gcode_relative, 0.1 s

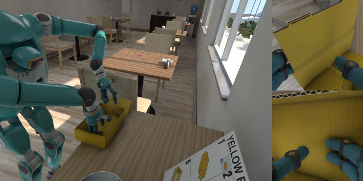R 512 -22 25, 0 37 -93, -1 -93 -37, 25, tips 0 -22 145, 12 20 146, -12 21 146. L 476 179 34, 52 -26 -81, 75 -31 58, 51, tips 0 34 145, 12 -33 146, -12 -34 147. Base. Camera 818 -531 553, -24 84 -48, 95 30 6

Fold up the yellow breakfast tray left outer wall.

T1 G91 G1 X0.0 Y0.0 Z0.0 A0.0 B0.1 C-0.1 S40.1
T2 G91 G1 X2.2 Y4.0 Z17.8 A-1.8 B-0.8 C2.5 S50.5
